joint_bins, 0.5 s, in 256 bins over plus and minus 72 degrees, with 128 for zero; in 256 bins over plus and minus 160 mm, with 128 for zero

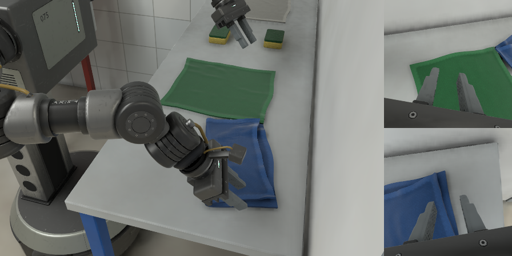R joints 103 47 -102 75 -51 5 -69, 732 -367 878, 57 25 -78, 24 -96 -14, 38. L joints 109 34 -93 104 -61 -15 -48, 657 145 959, 64 -31 -70, -46 -89 -2, 30. Torso joints 551. Camera 772 -848 1446, -21 74 -64, 96 28 0

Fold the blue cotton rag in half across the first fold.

126 128 128 129 129 126 129 89 128 128 128 128 128 128 128 69 128
